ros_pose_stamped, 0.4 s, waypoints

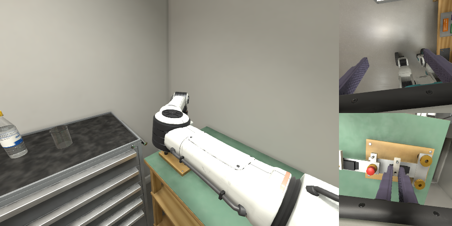R 559 -471 96, 0 0 -100, 100 -2 0, 13. L 409 163 319, 0 0 -100, 0 -100 0, 128. Base. Head -40 25. Camera 141 -59 561, 70 -58 -42, -64 -77 0
right_pose: {position: {x: 0.5592, y: -0.4713, z: 0.0957}, orientation: {x: 0.713, y: 0.701, z: 0.001, w: 0.001}}
right_gripper: {position: 0.0128}
left_pose: {position: {x: 0.4093, y: 0.1635, z: 0.3187}, orientation: {x: 1.000, y: 0.001, z: 0.000, w: 0.000}}
left_gripper: {position: 0.1280}
base: {forward: 0.0000, left: 0.0000, turn_left: 0.000}
head: {pan: -0.696, tilt: 0.437}

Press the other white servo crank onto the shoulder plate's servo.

right_pose: {position: {x: 0.5592, y: -0.4715, z: 0.0884}, orientation: {x: 0.715, y: 0.699, z: 0.002, w: 0.001}}
right_gripper: {position: 0.0000}
left_pose: {position: {x: 0.4093, y: 0.1633, z: 0.3187}, orientation: {x: 1.000, y: 0.001, z: 0.000, w: 0.000}}
base: {forward: -0.0002, left: 0.0000, turn_left: 0.000}
